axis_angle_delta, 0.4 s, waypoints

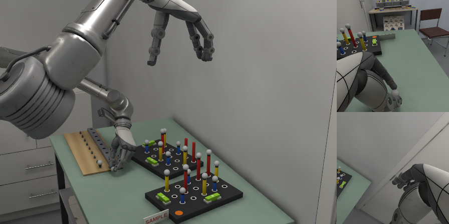R 539 -427 564, 0 0 -100, 100 0 0, 104, tips 9 -10 133, 25 112 135, 7 113 135, -11 113 131. L 537 110 38, -48 -14 -87, -27 96 0, 7, tips 16 -34 134, 17 -65 135, 7 -49 68, -11 -47 60. Base. Camera 148 -1282 792, 37 86 -36, 92 -40 0

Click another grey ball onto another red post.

right position: -0.1 0.0 0.0; rotation: -0.74 -0.64 0.20 0.1
left position: 0.6 0.2 1.9; rotation: 0.83 -0.55 0.09 0.1; gripper: 1.7; thumb: -0.1 0.6 0.0; index: -0.1 -0.8 0.0; middle: 0.0 0.1 0.6; ring: 0.0 0.2 0.7
base: 0.0 0.0 0.0
